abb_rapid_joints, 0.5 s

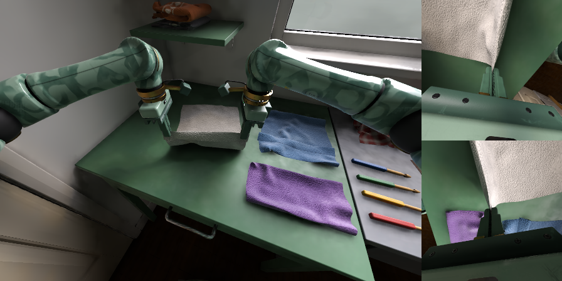R joints 105 22 -82 87 131 -116 12, 562 -70 863, -6 7 -100, 100 4 -6, 2. L joints 104 39 -80 97 133 -118 9, 552 175 864, -6 -8 -100, -100 -3 6, 2. Torso joints 169. Base. Head 5 48. Camera 226 6 1198, 67 6 -74, 9 -100 0
T_ROB_R: MoveAbsJ [104.7,21.9,-81.9,86.9,131.2,-116.3,12.0], vmax, fine, tool0;
T_ROB_R: g_MoveTo 2.5;
T_ROB_L: MoveAbsJ [103.6,39.2,-80.4,97.0,133.0,-117.5,9.3], vmax, fine, tool0;
T_ROB_L: g_MoveTo 2.4;
Set_torso [169.2];
Set_base [0.0,0.0,0.0];
Set_head [4.9,47.9];

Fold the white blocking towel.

T_ROB_R: MoveAbsJ [104.8,22.0,-81.9,87.1,131.2,-116.3,12.0], vmax, fine, tool0;
T_ROB_R: g_MoveTo 0.0;
T_ROB_L: MoveAbsJ [103.7,39.2,-80.4,97.2,133.0,-117.5,9.4], vmax, fine, tool0;
T_ROB_L: g_MoveTo 0.0;
Set_base [32.7,0.9,0.0];
